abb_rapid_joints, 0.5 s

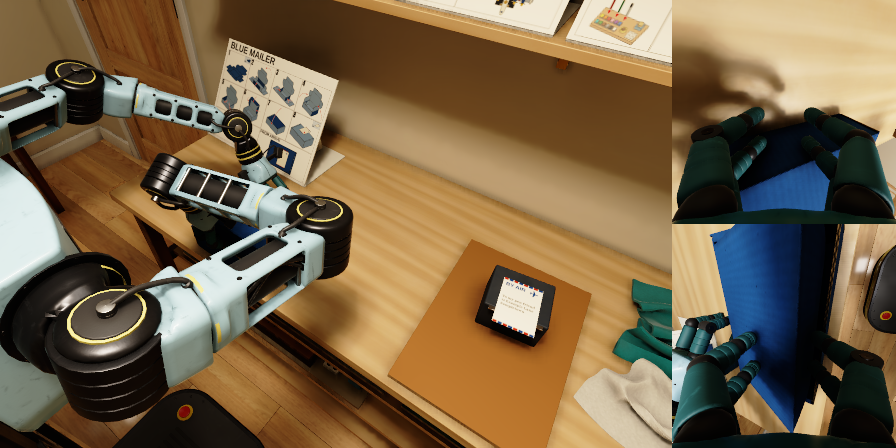R joints 78 12 -96 111 -130 92 102, 407 38 107, 43 -1 -90, -90 2 -43, 54, tips 18 -36 131, 19 35 131, -19 35 131, -19 -35 131. L joints 86 22 -113 65 -59 52 -61, 556 50 47, -2 -42 -91, -3 -91 42, 40, tips 19 28 131, 19 -28 131, -19 -28 131, -19 29 132. Torso joints 708. Base. Camera 50 -493 743, 57 40 -72, 58 -81 2
T_ROB_R: MoveAbsJ [77.5,11.6,-96.3,111.0,-130.0,91.6,102.0], vmax, fine, tool0;
T_ROB_R: g_MoveTo 54.4;
T_ROB_R: Set_thumb [18.4,-35.6,131.2];
T_ROB_R: Set_index [18.6,35.0,131.0];
T_ROB_R: Set_middle [-18.6,34.8,131.1];
T_ROB_R: Set_ring [-18.6,-35.4,131.3];
T_ROB_L: MoveAbsJ [86.1,21.6,-112.7,65.5,-59.5,52.1,-60.8], vmax, fine, tool0;
T_ROB_L: g_MoveTo 40.3;
T_ROB_L: Set_thumb [18.6,28.3,130.9];
T_ROB_L: Set_index [18.6,-28.2,131.1];
T_ROB_L: Set_middle [-18.6,-27.9,131.2];
T_ROB_L: Set_ring [-18.6,28.5,131.7];
Set_torso [707.7];
Set_base [0.0,0.0,0.0];

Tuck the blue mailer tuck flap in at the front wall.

T_ROB_R: MoveAbsJ [74.9,12.1,-91.0,103.9,-116.2,90.4,93.4], vmax, fine, tool0;
T_ROB_R: g_MoveTo 52.1;
T_ROB_R: Set_thumb [18.4,-36.0,131.3];
T_ROB_R: Set_index [18.6,33.1,130.9];
T_ROB_R: Set_middle [-18.6,32.4,131.1];
T_ROB_R: Set_ring [-18.6,-35.7,131.3];
T_ROB_L: MoveAbsJ [86.2,21.7,-112.9,65.9,-59.6,51.8,-60.4], vmax, fine, tool0;
T_ROB_L: g_MoveTo 40.5;
T_ROB_L: Set_index [18.6,-27.5,131.0];
T_ROB_L: Set_middle [-18.6,-27.2,130.8];
T_ROB_L: Set_ring [-18.6,28.5,130.7];
